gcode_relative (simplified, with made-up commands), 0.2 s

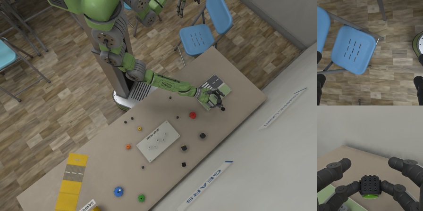R 666 -100 121, 96 14 -25, 13 -99 -8, 50, tips 18 -33 147, 18 33 147, -18 21 145, -18 -22 145. L 262 427 212, 33 6 -94, -51 -83 -23, 126, tips 18 74 147, 18 -74 147, -18 -74 147, -18 74 147. Base. Camera 412 -575 1163, -9 28 -96, 93 36 2

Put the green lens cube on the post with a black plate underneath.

T1 G91 G1 X2.6 Y8.2 Z-2.3 A0.4 B-0.1 C-5.3 S49.7
